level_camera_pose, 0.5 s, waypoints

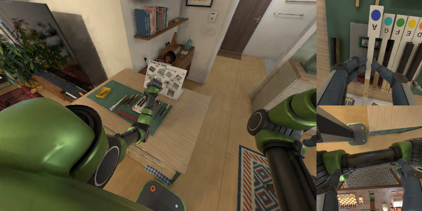R 297 216 21, 0 100 0, 50 0 87, 126, tips 0 -75 146, 12 74 147, -12 74 147. L -64 690 637, 8 100 -3, -89 9 45, 7, tips 0 12 145, 12 -12 147, -12 -12 146. Base. Head 30 48. Camera 1663, 0 75 67, 100 0 0
R574554255500600500550500587126t500500500i500500500m500500500 L484673409508600497411509545007t500500500i500500500m500500500 B500500500 E500500

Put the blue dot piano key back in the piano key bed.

L484673409508600497411509545000t500488494i500511495m500510496
